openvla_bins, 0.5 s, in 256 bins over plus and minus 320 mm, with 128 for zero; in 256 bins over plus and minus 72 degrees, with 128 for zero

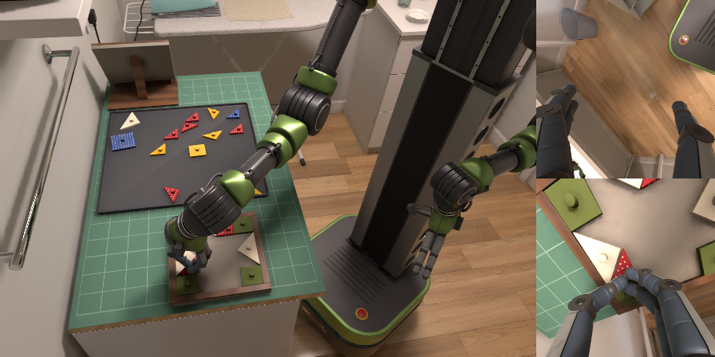R -179 198 929, -5 68 73, 98 17 -9, 0, tips 0 -6 145, 12 7 147, -12 3 146. L 400 201 1002, -17 92 37, 53 -23 82, 126, tips 0 75 145, 12 -74 147, -12 -74 147. Base. Camera 870, 5 -68 -73

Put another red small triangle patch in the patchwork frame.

127 129 129 128 128 128 5 128 124 129 128 131 129 128 132 129 128 128 128 128 128 128 255 128 128 128 128 128 128 128 128 128 128 128 128
